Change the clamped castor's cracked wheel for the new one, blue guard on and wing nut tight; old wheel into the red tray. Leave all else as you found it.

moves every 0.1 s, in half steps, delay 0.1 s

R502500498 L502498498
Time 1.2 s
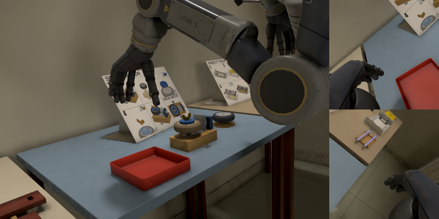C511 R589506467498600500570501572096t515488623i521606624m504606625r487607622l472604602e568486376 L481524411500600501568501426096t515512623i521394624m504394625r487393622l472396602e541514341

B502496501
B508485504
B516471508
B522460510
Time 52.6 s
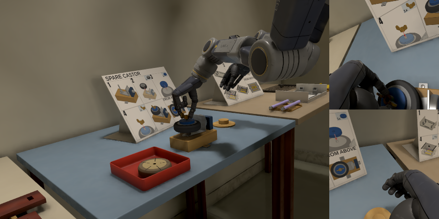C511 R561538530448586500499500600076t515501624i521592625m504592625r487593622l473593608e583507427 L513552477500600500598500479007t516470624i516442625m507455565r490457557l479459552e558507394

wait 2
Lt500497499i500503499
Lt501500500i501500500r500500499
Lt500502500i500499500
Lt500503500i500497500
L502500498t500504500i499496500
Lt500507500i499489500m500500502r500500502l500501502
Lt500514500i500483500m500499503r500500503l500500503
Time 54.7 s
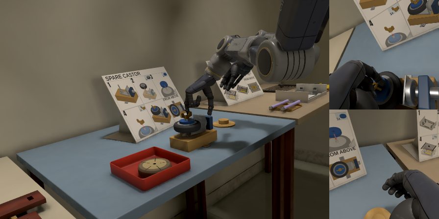C511 R561538530448586500499500600076t515501624i521592625m504592625r487593622l473593608e583507427 L526552479500600500596500473038t515489624i515417626m507456574r490460566l479461559e561508393

L497500452500508500500
L478500459500508500500i499503499
L462500472500508500500
L455502489498508500500i498501499
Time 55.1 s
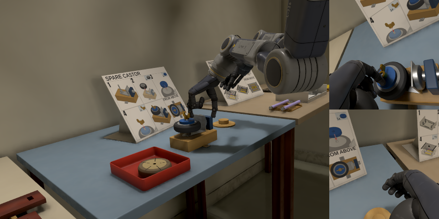C511 R561538530448586500499500600076t515501624i521592625m504592625r487593622l473593608e583507427 L526551470500600500594500466038t515490624i516417626m507456574r490460566l479461559e562513383

L455502509498506500500
L468504526500506498500i498496500
L486504537500508498500
L510500539500508500500i499494501
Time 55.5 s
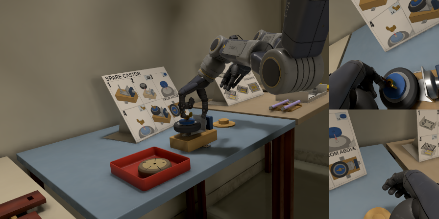C511 R561538530448586500499500600076t515501624i521592625m504592625r487593622l473593608e583507427 L518552472500600500592500461036t515490624i514421625m507456574r490460566l479461559e559512385

L530498528500508500500i500496501
L541498510502510500500i501498501
L543498488502510500500
L534498470500508500500i502504500
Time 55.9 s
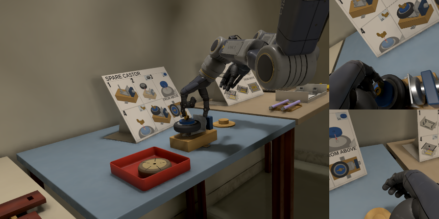C511 R561538530448586500499500600076t515501624i521592625m504592625r487593622l473593608e583507427 L522552478500600500589500455040t515489624i513412625m507456574r490460566l479461559e559511388

L519498457500508500500i502506500
L497500452500508500500i501508500
L476500457500508500500
L462500472500508500500i500506500
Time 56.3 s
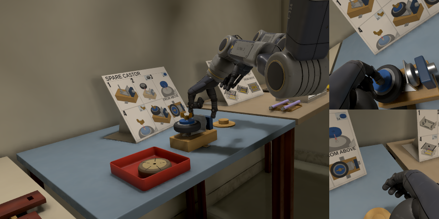C511 R561538530448586500499500600076t515501624i521592625m504592625r487593622l473593608e583507427 L526552471500600500586500449039t515490624i516415626m507456574r490460566l479461559e561514379

L453500489498508500500
L457502510498506500500i499500499
L466504526500506500500
L484504535500506498500i498494500
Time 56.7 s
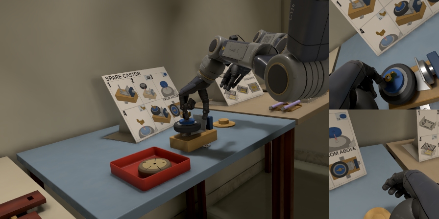C511 R561538530448586500499500600076t515501624i521592625m504592625r487593622l473593608e583507427 L519551469499600500582500443034t515489624i516424625m507456574r490460566l479461559e559515378

L506504538500508498500i499490501
L526502532500510500500i500490501
L541498514500508500500
L545496493500508500500i501498500
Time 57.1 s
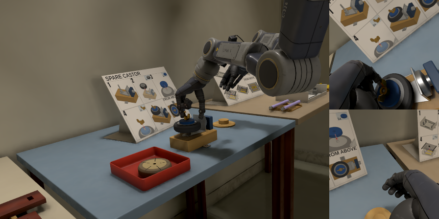C511 R560538530448586500499500600076t515501624i521592625m504592625r487593622l473593608e583507427 L518552475500600500579500439038t515489624i514416625m507456574r490460566l479461559e558513383

L538498472500510500500i502501500
L518500459500510500500i502504500
L497500452500508500500i501506500
L476500459500508500500i500508500
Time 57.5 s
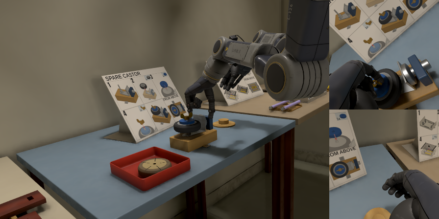C511 R561538530448586500499500600076t515501624i521592625m504592625r487593622l473593608e583507427 L526552471500600500574500433041t515490624i515410625m507456574r490460566l479461559e560515377

L462500472500508500500i499508500
L455500489500506500500i499505500
L453500509500506500500
L464502526500508500500
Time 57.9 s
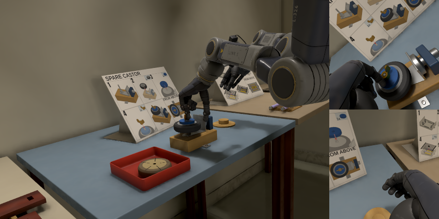C511 R561538530448586500499500600076t515501624i521592625m504592625r487593622l473593608e583507427 L519552466500600500570500428036t515490624i516420625m507456574r490460566l479461559e560516373

L482502535500506500500i498496500
L504502536500506498500i498493500
L526502534500508498500i499492501
L539500516500510500500i500495501
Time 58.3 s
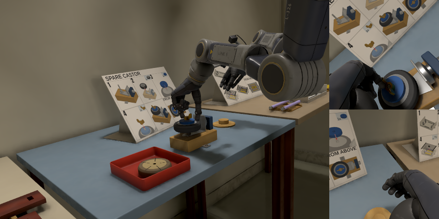C511 R561538529448586500499500600076t515501624i521592625m504592625r487593622l473593608e583507427 L515552472500600500566500425036t515489624i514420625m507456574r490460566l479461559e557514379

L546498495500510502500i501497500
L538498474500508500500i502500500
L520498461500508500500i502503500
L499498456500510500500i502505500
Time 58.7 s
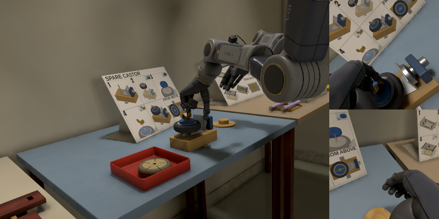C511 R561538530448586500499500600076t515501624i521592625m504592625r487593622l473593608e583507427 L523552472500600500561500421041t515489624i514411625m507456574r490460566l479461559e559515376

L478500459500508500500i501507500
L462500472500508500500i500507500
L455500489500508500500i499506500
L455500509500506500500i498503500
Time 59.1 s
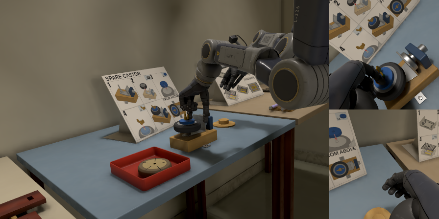C511 R561538530448586500499500600076t515501624i521592625m504592625r487593622l473593608e583507427 L520552465500600500555500416038t515490624i517417625m507456574r490460566l479461559e559517370

L464500526500506500500
L480502535500506500500i498498500
L500502536500506500500i498494500
L512502529500506500500i498492500
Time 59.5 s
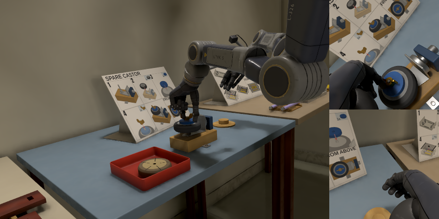C511 R561538529448586500499500600076t515501624i521592625m504592625r487593622l473593608e583507427 L514552469499600500550501413034t515489624i515425625m507456574r490460566l479461559e556515375

L513500517i500492500
hold
L506496500500500500500i501496500
Li501498500
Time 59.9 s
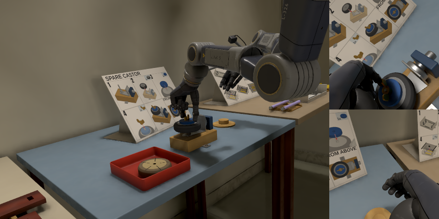C511 R561538530448586500499500600076t515501624i521592625m504592625r487593622l473593608e583507427 L515553473500600500548500412038t515489624i513416625m507456574r490460566l479461559e555514378

Li502499500
L502498500i502500500
L506496500i502501500
L510496501
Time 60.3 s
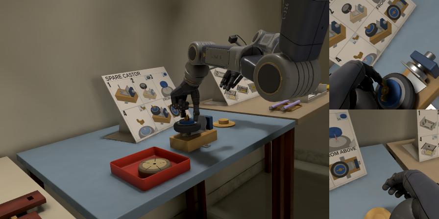C511 R561538530448586500499500600076t515501624i521592625m504592625r487593622l473593608e583507427 L515553473500600500548500412039t515490624i514415625m507456574r490460566l479461559e555514378

L512498501i501502500
L512498501i501502501
L510498499i501502501
L510498497i501503500
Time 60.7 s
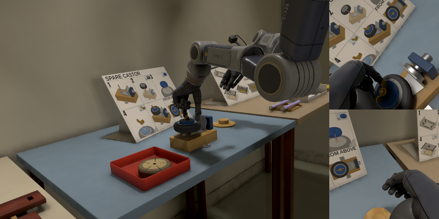C511 R561538530448586500499500600076t515501624i521592625m504592625r487593622l473593608e583507427 L517552474500600500548500412039t515490624i515415625m507456574r490460566l479461559e556514378

L510500497i501503500
L512500495i501503500
L512498493i501503500
L511500491
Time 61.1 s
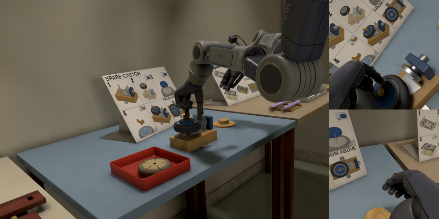C511 R561538530448586500499500600076t515501624i521592625m504592625r487593622l473593608e583507427 L519552473500600500548500412039t515490624i515416626m507456574r490460566l479461559e556515377

L509500490
L509498488i501506500
L511500487i501508500
L511500485i501510500
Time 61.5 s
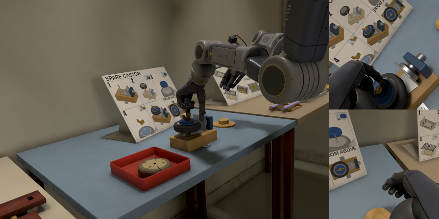C511 R561538530448586500499500600076t515501624i521592625m504592625r487593622l473593608e583507427 L520552472500600500548500412041t515490624i515412625m507456574r490460566l479461559e557515376

L511500483i501513500
L511500483i501515500
L511500481i501519500
L511500481i502522500
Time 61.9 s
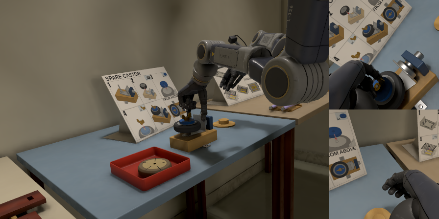C511 R561538530448586500499500600076t515501624i521592625m504592625r487593622l473593608e583507427 L521552470499600500548501412043t515490624i514407624m507456574r490460566l479461559e558516374

L511500479i502525500
L511500477i502528500
L513500475i502531499
L513500475i502535499
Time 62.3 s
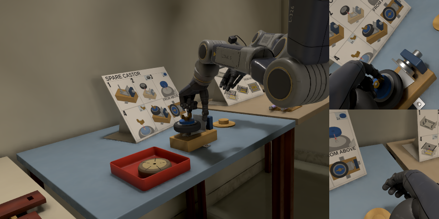C511 R561538530448586499499500600076t515501624i521592625m504592625r487593622l473593608e583507427 L522552469499600501548501412045t515490624i515403624m507456574r490460566l479461559e559517372

L514500473i502538498
L514500471i502541497
L502496494500500500500i502545496
L502498496i503548495
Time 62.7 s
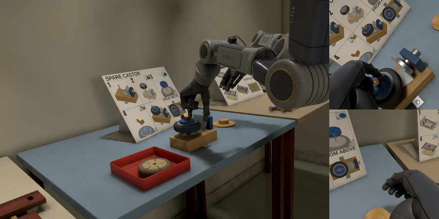C511 R561539531449586499499500600076t515501624i521592625m504592625r487593622l473593608e583507427 L523552468500600501548501412047t515490624i515400624m507456574r490460566l479461559e559517370

hold
Li503541494
hold
hold
L507500484498500500500
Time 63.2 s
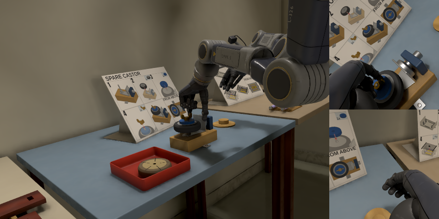C511 R561538530448586499499500600076t515501624i521592625m504592625r487593622l473593608e583507427 L522552470500600501548501412043t515490624i515407625m507456574r490460566l479461559e558517372

L498494500
L489482513t500508500i502532498
L488448505t500513500i502523500
L489420487504500502500i501515500
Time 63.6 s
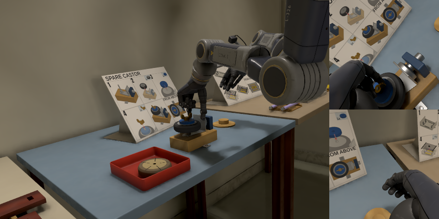C511 R561538530448586500499500600076t515501624i521592625m504592625r487593622l473593608e583507427 L521551472500600500547500412039t515491624i515418626m507456574r490460566l479461559e557515375

L482430465516500509500i500494502
L471456450523500515500i499476501
L465470440527500518500i499474500
L464474436529500520500i500482498
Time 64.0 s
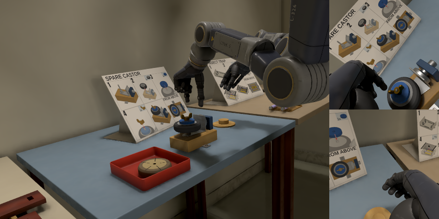C511 R561538529448586500499500600076t515501624i521592625m504592625r487593622l473593608e583507427 L517537466494599510547511412048t515502624i515422627m507456574r490460566l479461559e558517370

L466474436529500520500
L468474438529500518500
L473480446523500515500
L480486459517500511500
